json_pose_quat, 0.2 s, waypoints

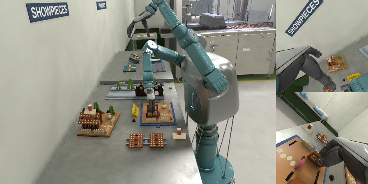R 457 117 71, 0 15 -99, 24 96 15, 3, tips 15 38 124, 21 56 125, 5 57 124. L 496 9 524, 6 0 -100, -100 0 -6, 96, tips 15 12 123, 21 -106 124, 4 -106 125. Base. Camera 747 1290 711, -16 -91 -39, -98 20 -6
{"right": {"position": [0.457, 0.117, 0.071], "rotation": [0.007, -0.118, -0.990, -0.075], "gripper": 0.003, "thumb": [0.015, 0.038, 0.124], "index": [0.021, 0.056, 0.125], "middle": [0.005, 0.057, 0.124]}, "left": {"position": [0.496, 0.009, 0.524], "rotation": [0.022, -0.707, 0.707, -0.021], "gripper": 0.096, "thumb": [0.015, 0.012, 0.123], "index": [0.021, -0.106, 0.124], "middle": [0.004, -0.106, 0.125]}, "base": [0.000, 0.000, 0.000]}

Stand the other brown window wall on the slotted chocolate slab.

{"right": {"rotation": [0.006, -0.118, -0.990, -0.073], "gripper": 0.000, "thumb": [0.016, 0.049, 0.120], "index": [0.020, 0.048, 0.123], "middle": [0.005, 0.053, 0.122]}, "left": {"position": [0.496, 0.009, 0.525]}}
